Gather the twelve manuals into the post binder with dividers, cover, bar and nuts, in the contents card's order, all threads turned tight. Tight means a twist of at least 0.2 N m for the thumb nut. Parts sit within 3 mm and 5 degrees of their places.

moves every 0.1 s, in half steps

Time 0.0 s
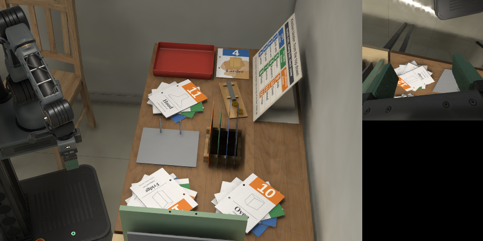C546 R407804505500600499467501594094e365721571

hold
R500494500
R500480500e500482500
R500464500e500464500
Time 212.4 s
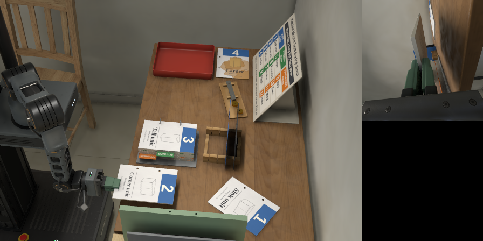C546 R445843509599501489499600500004e395761513

R533428567
R537458590501498498500
R538480603
R537492605
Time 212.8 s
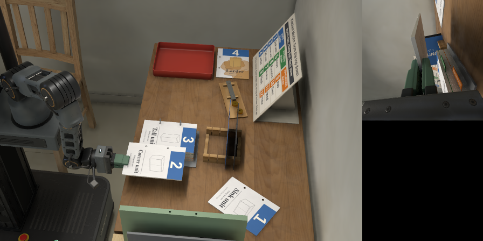C546 R453835528599501489499600500004e406750527

R537498609
R537498609498498499500
R536498607
R532500602
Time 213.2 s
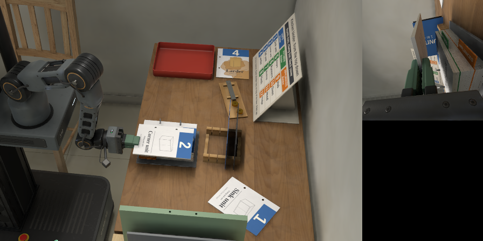C546 R461835550599501490499600500004e421751548

R522506583501498498500
R514512564
R507512545
R504510531
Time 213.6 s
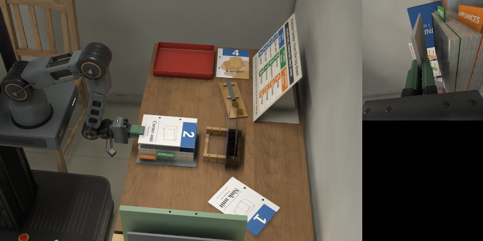C546 R463837563600500491500600500004e427753565

R500506514
hold
R500498500
hold
hold
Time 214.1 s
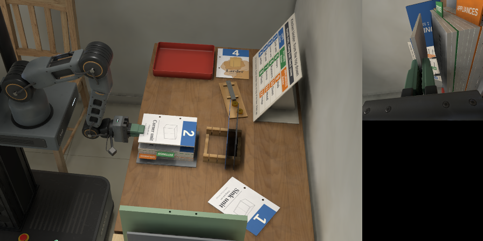C546 R463838564600500491500600500004e428754567

R503504499499500497500
R503510499
R502516501499500502500
R500518500500500504500
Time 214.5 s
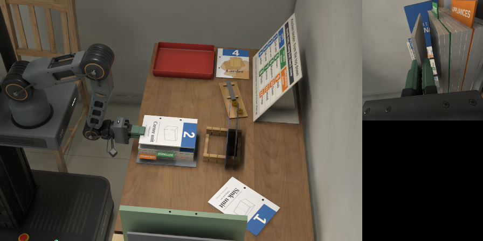C546 R464840565600501491499600500004e429756567

R500516500501500506500
R500514500501500506500
hold
R500502500
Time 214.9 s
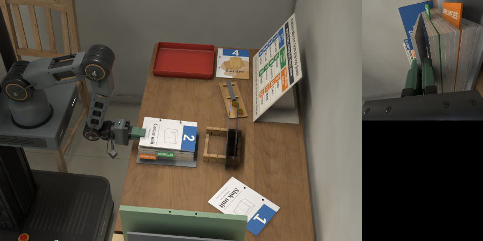C546 R464843565599504491496600500004e429757567

hold
hold
R500500500500500500510
R500500500500500500508
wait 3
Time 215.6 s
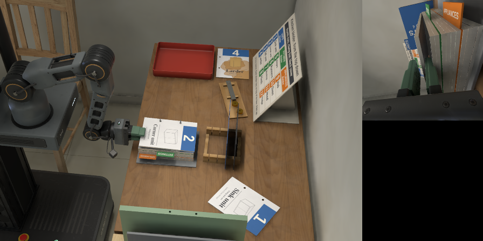C546 R464842565599504491496600500013e429757567

hold
R496500500
R488498500
R477496502
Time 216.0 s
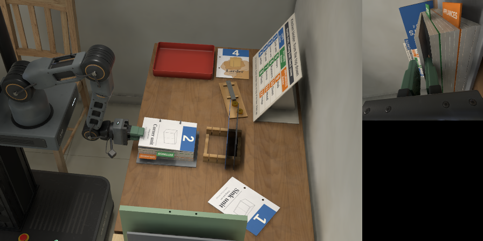C546 R462842565599504491496600500012e429757567

R467496503
R470498502
R480500501
R489496495500500500504
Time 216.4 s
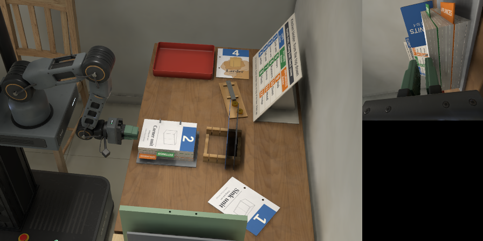C546 R457842565599504491496600500012e429758567

R495486485
R501472465504506500516
R509462442514518500500
R518466421536526504521
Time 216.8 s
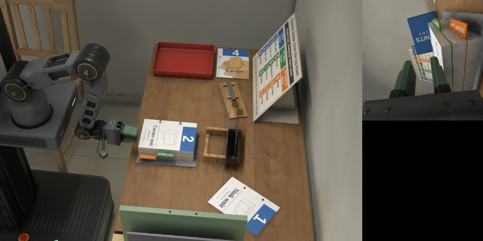C546 R458836556598506483496600508033e425751561

R531480408559526512500
R537492402573528516517
R539498406575528517500
R540498409573530516516
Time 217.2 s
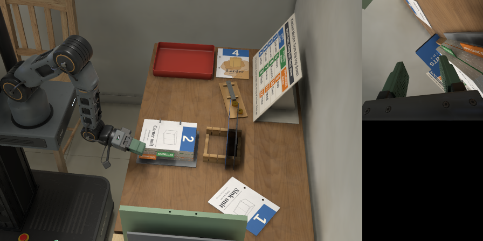C546 R466834535592528473492581558058e413737553

R538498408568534516500
R538500408566538516517
R537500410564540515500
R542502408561544516517
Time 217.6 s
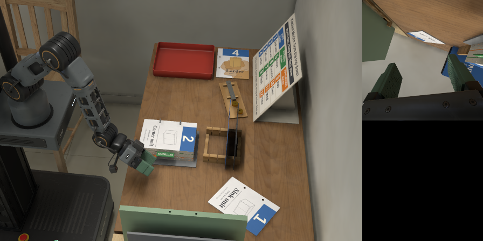C546 R474834515579552468507544589084e405731549

R549508413557546518500
R559520424555550519505
R571532434552554522500
R567536455544548521500
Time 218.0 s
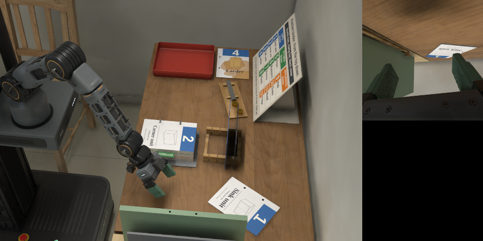C546 R488839499558575468538511592094e409737545

R549526472526534515500
R534518481516526508500
R529516481510524507500
R532518483510524507500
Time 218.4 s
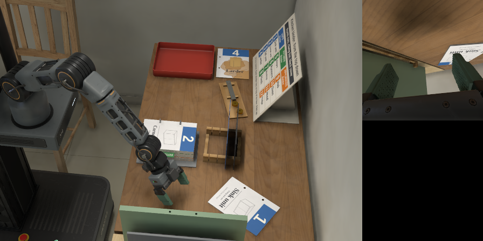C546 R496843495546583467555503584094e416746543

R536520481508524505500
R535518482508520503500
R528512487
R514506493501504498500
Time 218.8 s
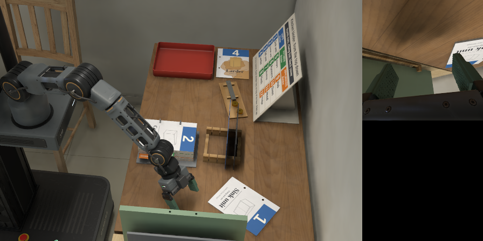C546 R502846492540585466564500577094e420755542

R504502498
hold
hold
hold
B503500500
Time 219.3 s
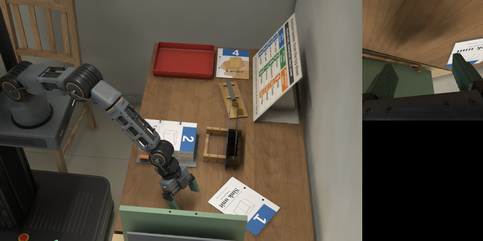C546 R502846491541585466565500576094e421756542

B511500500
B523500500
B535500500
B547500500
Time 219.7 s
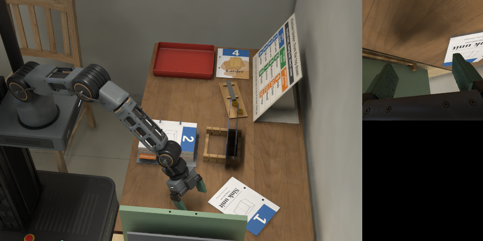C546 R511846490541585466565500576094e429756541

B555500500
B560500500
B564500500
B566500500
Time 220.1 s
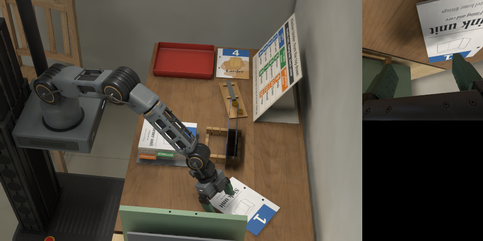C546 R536846488541585466565500576094e454756538

B564500500
B559500500
B553500500
B544500500
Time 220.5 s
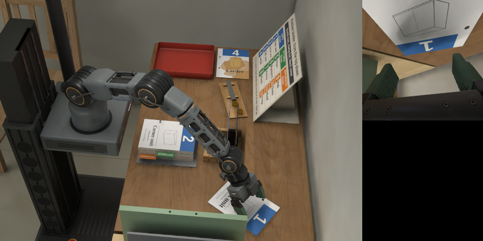C546 R562846485541585466565500576094e480756535

B533500500
B521500500
hold
hold
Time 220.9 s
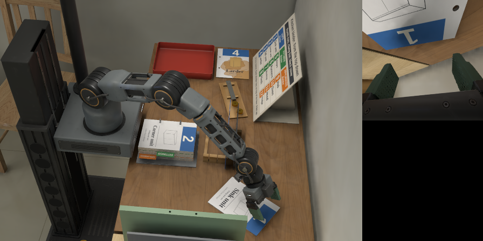C546 R572847483540585466565500576094e490756534

hold
hold
hold
R506506494502500501500
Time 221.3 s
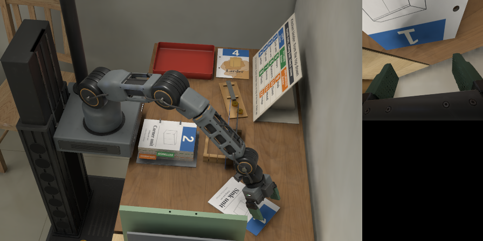C546 R571846484541585466565500576094e489756534

R514514485
R527530472504500505500
R538540463505500508500
R536548466506500506500
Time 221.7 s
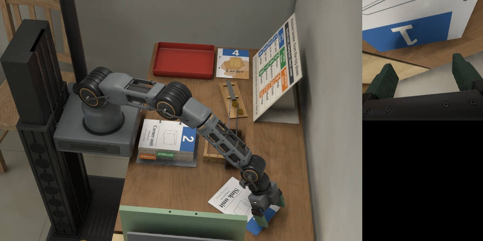C546 R577852478538587468565500576094e492769531

R522544476504500505500
R504530493
R492518509500498500500
R486508529499486497500
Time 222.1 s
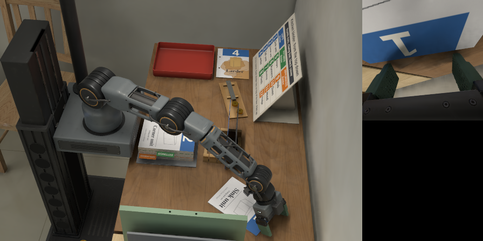C546 R579859476536588470564500576094e494780530

R481502545500470500500
R477500554500460500500
R475500560500454500500
R473500561500452500500
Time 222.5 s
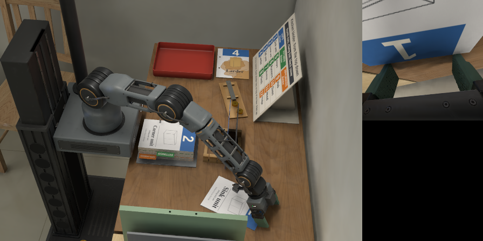C546 R574859487543588480542500591094e492767531

R468500558500452500500
R456500550500458500500
R445500538500466500500
R430500524500480500500
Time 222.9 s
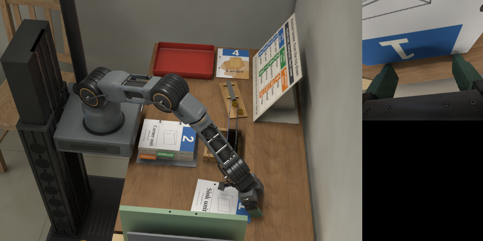C546 R565859498547588494513500599094e488757532

R416502512
R410502506
R409502505
R410500504
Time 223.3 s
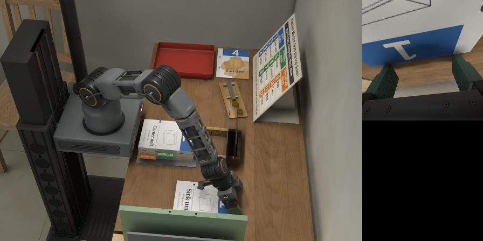C546 R547859500547588495510500599094e482747531

R409500505
R409502505
R407502504
R409502505
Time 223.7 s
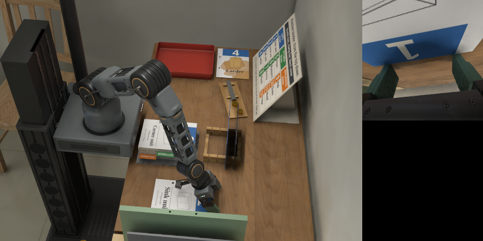C546 R527859501547588495510500599094e474739528

R410502506
R409502505
R410500504
R416502505
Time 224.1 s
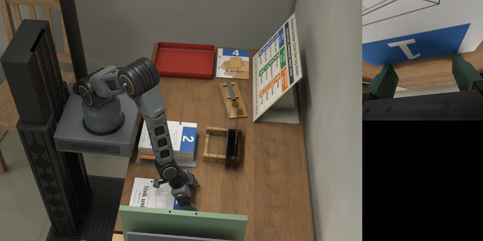C546 R507859502547588495510500600094e466735525

R425502506
R443502504
R466500502
R486492500
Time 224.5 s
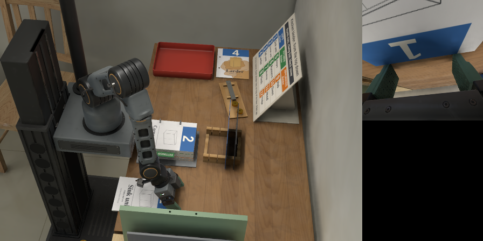C546 R495859503547588496510500600094e459733522

R498478499
R503458499
R504446500
R504452500
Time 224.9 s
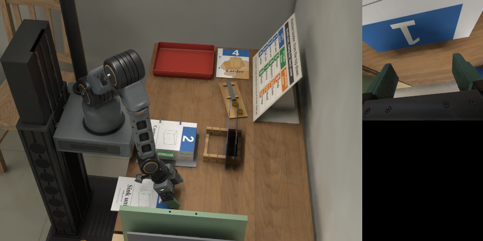C546 R495851503547588495510500600094e456727527

R503468499
R503484499
hold
R500500500
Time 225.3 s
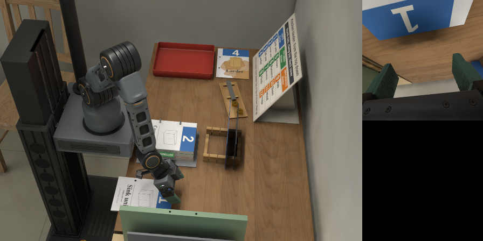C546 R495847503547588495510500600094e454724530

hold
hold
B494500500
B483500500
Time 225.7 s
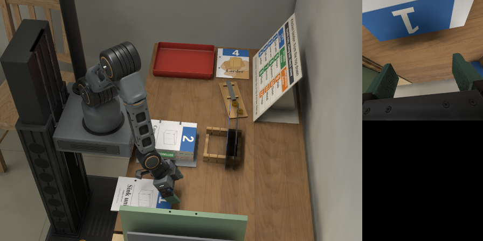C546 R494847503547588496510500600094e453724530

B470500500
B458500500
B449500500
B443500500
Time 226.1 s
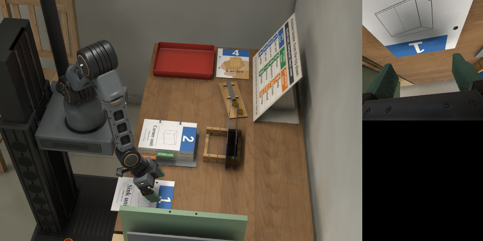C546 R475847505547588496510500600094e437724532

B437500500
B435500500
B435500500
B438500500
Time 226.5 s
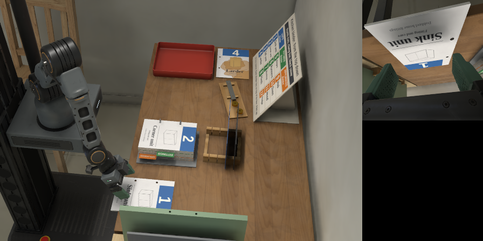C546 R448847508547588496510500600094e410724535

B443500500
B451500500
B461500500
B473500500
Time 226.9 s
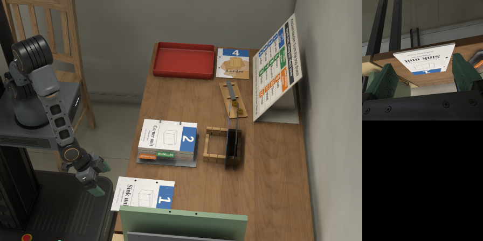C546 R428847510547588496510500600094e389724537

B485500500
hold
hold
hold
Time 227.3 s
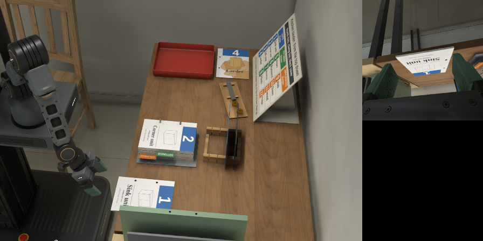C546 R426847510547588496510500600094e385724538

hold
R498500499497494505500
R499502497491488511493
R502502494483478520500
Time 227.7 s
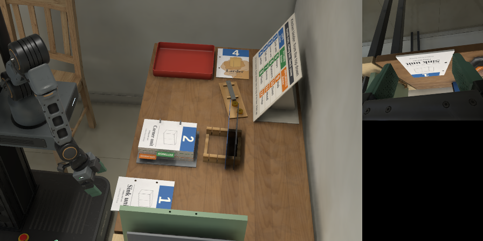C546 R426847510542590494504505600092e385724538

R501502491473466528486
R500502486461454534500
R498502484456450538492
R500500488465464528500
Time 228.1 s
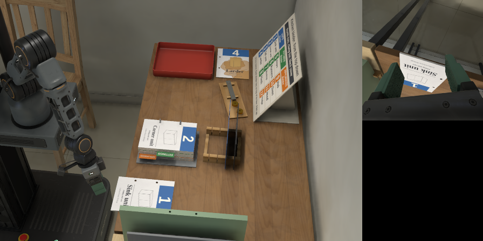C546 R426848507524595479468528591072e389723543

R503498492476478515500
R502498494483486508500
R500500496487488506500
R500502496487488506500
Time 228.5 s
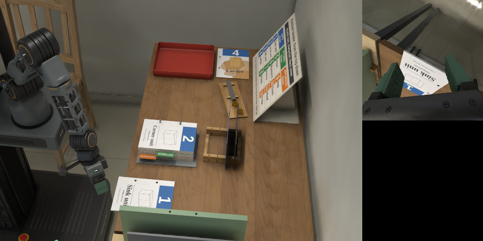C546 R427847506520593470456536583072e391723544

R500500496487486506500
R500500496487486506492
R501500491476478508500
R505500484459462512482
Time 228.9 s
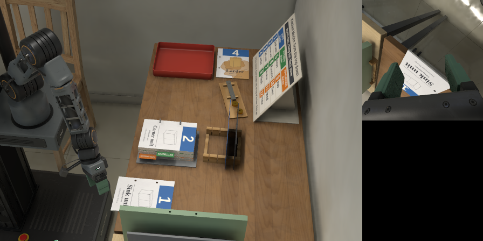C546 R427847504520589459442545568071e393724545

R510498480451450509500
R513498480450444501475
R516502482455444485500
R519506489465446470500
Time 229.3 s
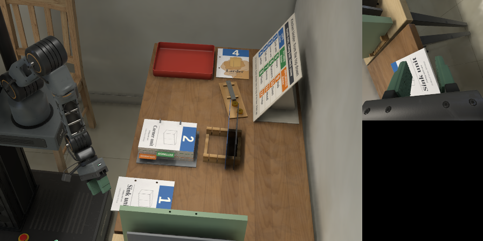C546 R430847500544569443427564522042e396728541

R518508495478450457490
R516510498491454444500
R512510503502458437500
R508508505509460434500
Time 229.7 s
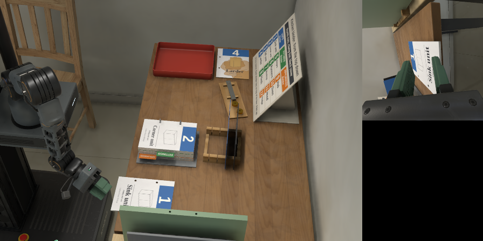C546 R434849501583540461456590498032e393742523

R506504506511464438500
R502502504510468447500
R501502503507472457500
R499502502506478466500
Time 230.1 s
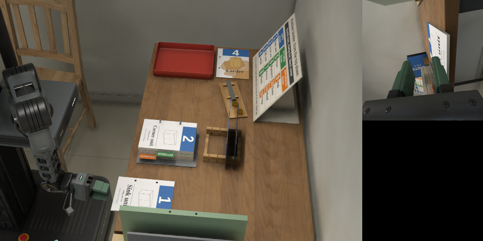C546 R434850502598508483491600499032e387759509

R499504502504484476500
R500508500501490487500
R500510500
R500506500501498498500
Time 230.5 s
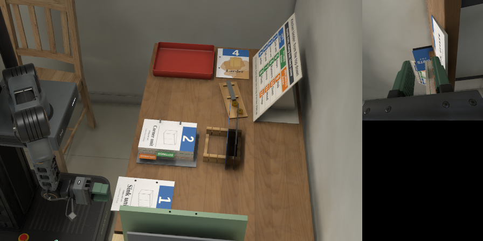C546 R434851502599500490500600500032e385766506

hold
hold
R500510500
R502522501
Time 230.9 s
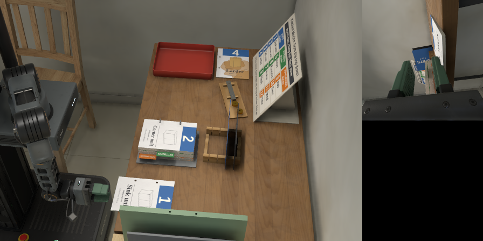C546 R434853502600500490500600500032e385767506

R502538501
R503546499
R517536499
R533522497
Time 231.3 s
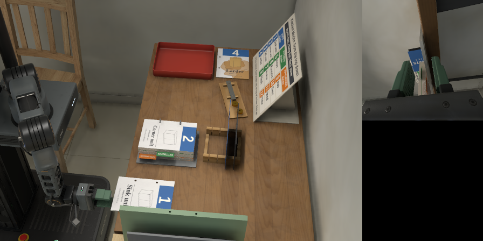C546 R437860502600499490501600500032e387775505

R533510497499502502500
R524502496499502502467
R513498499
hold
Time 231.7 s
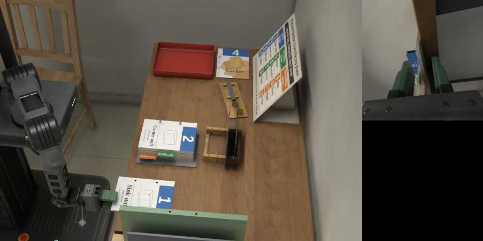C546 R441861502599500489500600500032e392776507

R500500500
hold
hold
hold
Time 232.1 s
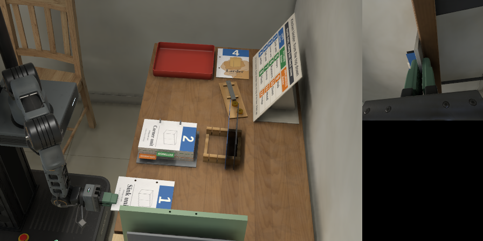C546 R441861502599500489500600500004e392776507

hold
R500498500
R502488501
R503474499
R507448500
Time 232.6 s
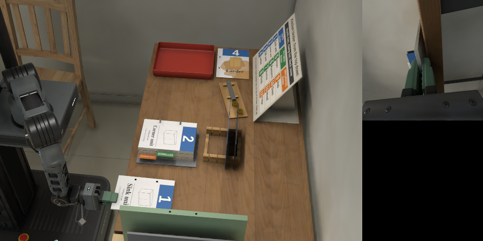C546 R442859502599501489499600500004e392773508

R512424503
R520408517
R527408536
R535430568
